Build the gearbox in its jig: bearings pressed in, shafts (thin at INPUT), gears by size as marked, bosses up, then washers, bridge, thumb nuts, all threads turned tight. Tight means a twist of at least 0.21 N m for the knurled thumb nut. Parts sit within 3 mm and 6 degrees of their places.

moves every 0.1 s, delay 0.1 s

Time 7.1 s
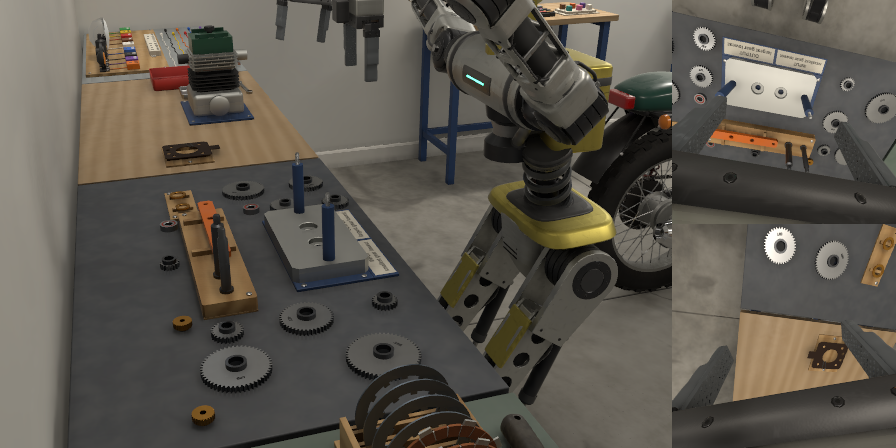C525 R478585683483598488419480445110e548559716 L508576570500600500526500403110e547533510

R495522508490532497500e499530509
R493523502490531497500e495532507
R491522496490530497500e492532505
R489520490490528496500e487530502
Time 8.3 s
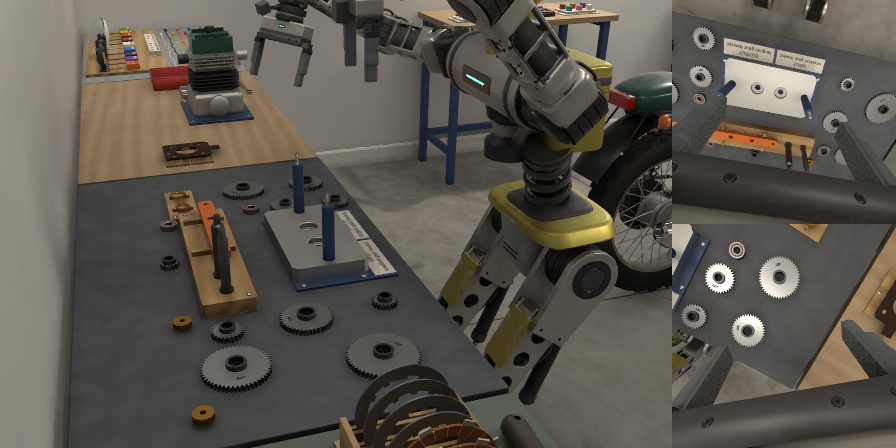C525 R462601661473594478419490558110e526587712 L508576570500600500526500403110e547532510

R485491464495520501500e474493484
R486490466495519502500e477492484
R487489469495518502500e479490484 Le500500500
R488489471495517502500e482488484
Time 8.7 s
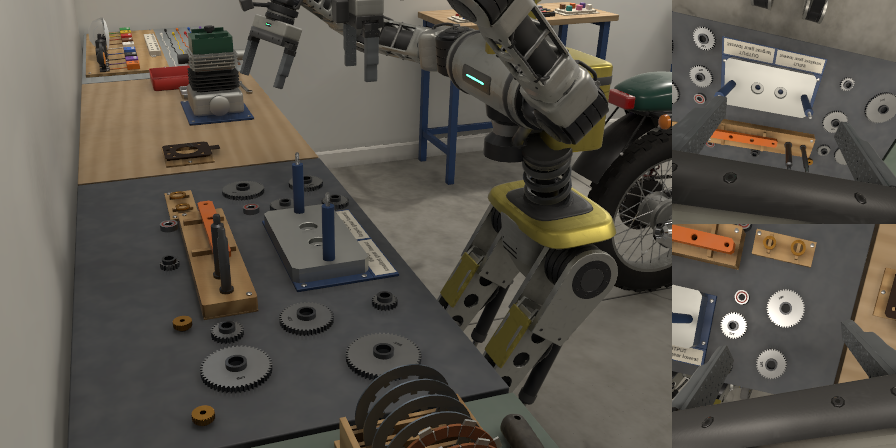C525 R456597647465592481439493579110e515583705 L508576570500600500526500403110e547532510

R489489473495516503500e485486485
R491489476495515503500e487486486
R493490479496514502500e489490488
R493490482496512502500e491488489
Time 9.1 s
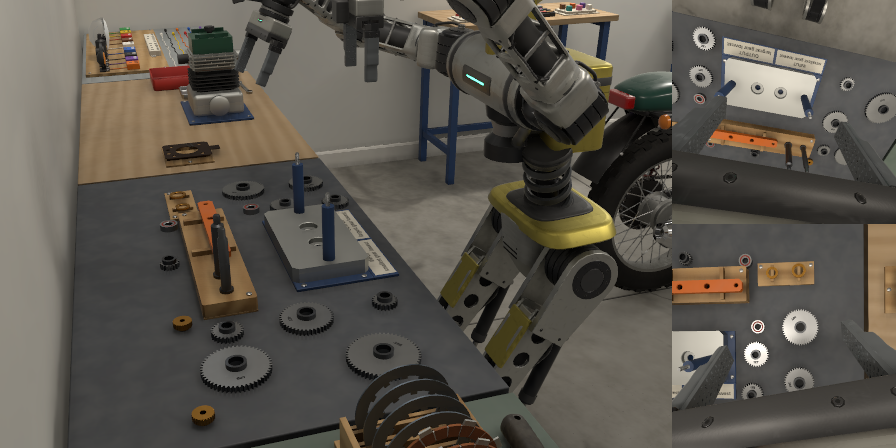C525 R452593636458589484458497591110e509578699 L508576570500600500526500403110e547532510

R494492485497509503500e494490492
R496493488497508503500e495493493
R497495491498506502500e496494494
R498496493498504501500e497495495
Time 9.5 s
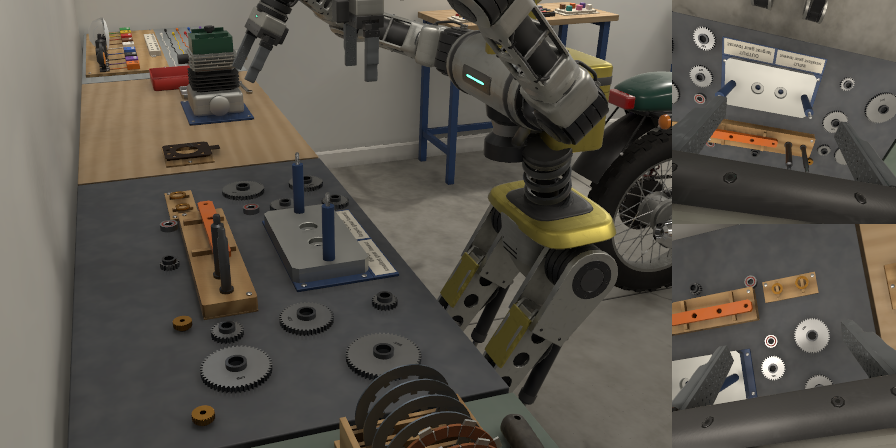C525 R450590631453587486470499595110e507574695 L508576570500600500526500403110e547532510

R498498496e499497498
R499499499500501500500
hold
hold
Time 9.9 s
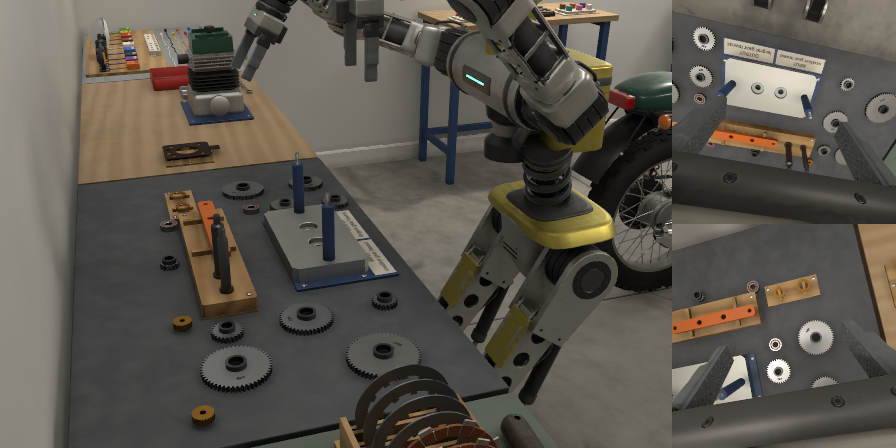C525 R449589630452587486472500596110e506573695 L508576570500600500526500403110e547532510

L499502493501490498500
L497504484501479497500
L495505476502468496500
L494506472504461495500
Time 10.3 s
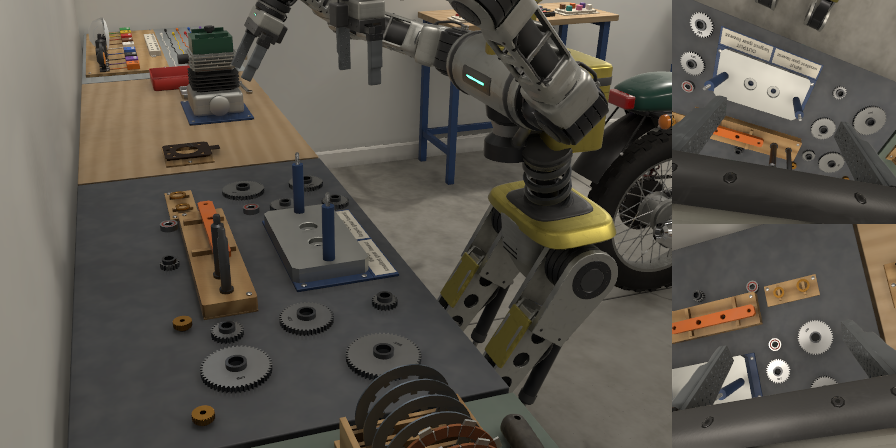C525 R449589630452587486472500596110e506573695 L507577564504600502551500414110e549533506

L493506470505458495500e514503480
L492507470506458495500e516502480
L492506470506457496500e518504479
L492507470506457497500e519506479
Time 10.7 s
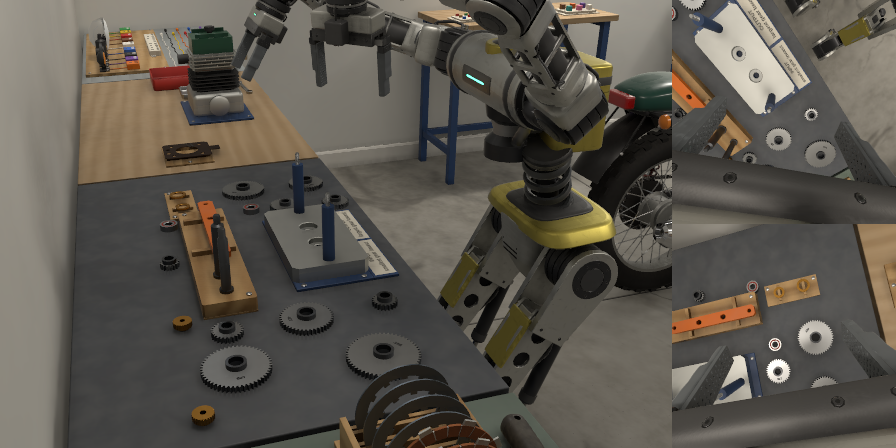C525 R449589630452587486472500596110e506573695 L504580551506599514592500460110e555535497

L491506470507457499500e521506479
L490506470507457500500e523505480
L490506469507457501500e524505481
L489507469506457502500e524506483
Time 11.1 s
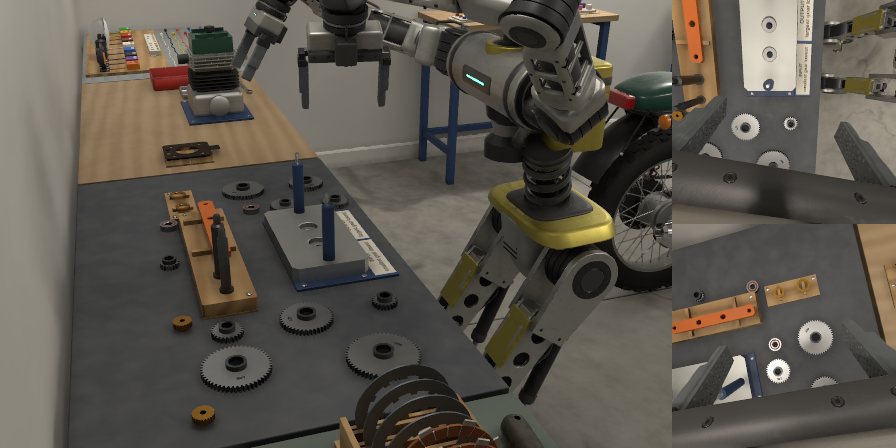C525 R449589630452587486472500596110e506573695 L500582538494597525597500522110e564538488

L489506469506458503500e523508483
L488506468506458504500e521514482
L488506466505457505500e518518481
L489506465504457505500e516518483
